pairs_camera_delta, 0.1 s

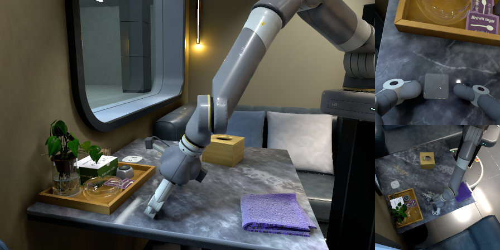R -80 199 698, -48 80 35, 22 -28 93, 47, tips 0 -36 158, 30 125 157, 0 34 160, -30 124 157. Camera 354, 1 -98 -21

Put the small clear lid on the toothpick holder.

position x=+0 y=+0 z=+0 grip=-9 thumb thumb_x=+0 thumb_y=+3 thumb_z=+0 index index_x=+0 index_y=+0 index_z=+0 middle middle_x=+0 middle_y=-4 middle_z=+0 ring ring_x=+0 ring_y=+0 ring_z=+0
